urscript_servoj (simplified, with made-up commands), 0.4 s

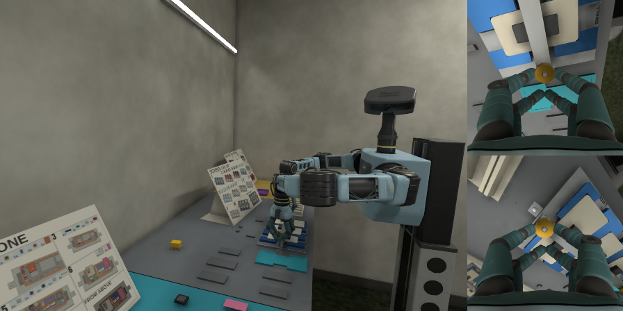R joints 74 54 -80 116 80 -91 -69, 421 -188 63, 0 0 -100, -64 77 0, 23, tips 18 -20 131, 19 19 131, -19 8 127, -19 -6 127. L joints 95 39 -104 112 90 -79 59, 419 110 61, -1 0 -100, -97 24 1, 23, tips 19 19 131, 19 -20 131, -19 -9 127, -19 6 127. Torso joints 642. Base. Camera 336 1069 521, 28 -95 -15, -96 -28 2
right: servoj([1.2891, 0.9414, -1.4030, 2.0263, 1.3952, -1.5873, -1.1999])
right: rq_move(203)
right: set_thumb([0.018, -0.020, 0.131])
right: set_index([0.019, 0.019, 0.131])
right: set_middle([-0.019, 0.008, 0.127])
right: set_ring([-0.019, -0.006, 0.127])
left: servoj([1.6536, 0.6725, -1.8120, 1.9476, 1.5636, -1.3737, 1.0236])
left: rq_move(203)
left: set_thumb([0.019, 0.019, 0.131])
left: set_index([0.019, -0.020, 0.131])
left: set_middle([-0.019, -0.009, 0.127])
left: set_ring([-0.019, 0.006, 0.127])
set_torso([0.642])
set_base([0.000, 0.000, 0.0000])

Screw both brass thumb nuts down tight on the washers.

right: servoj([1.2396, 0.9947, -1.3472, 2.0256, 1.3865, -1.5955, -0.1403])
right: rq_move(236)
right: set_thumb([0.019, -0.012, 0.128])
right: set_index([0.019, 0.005, 0.126])
right: set_middle([-0.019, 0.007, 0.127])
right: set_ring([-0.019, -0.004, 0.126])
left: servoj([1.6494, 0.6023, -1.8089, 1.8646, 1.5762, -1.3666, -0.1093])
left: rq_move(237)
left: set_thumb([0.019, 0.010, 0.128])
left: set_index([0.019, -0.006, 0.126])
left: set_middle([-0.019, -0.008, 0.127])
set_torso([0.644])
set_base([0.000, 0.000, -0.0006])
